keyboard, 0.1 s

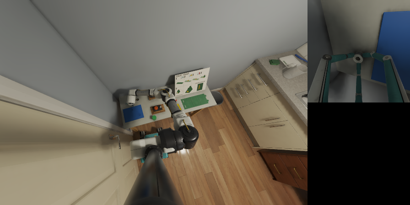R -297 1190 450, -27 93 24, -22 18 -96, 29, tips 0 -22 198, 17 10 199, -17 10 199. Camera 1210, 0 93 36, 100 0 0

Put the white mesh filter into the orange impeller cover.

> d1 r9 x15 index 1 0 1
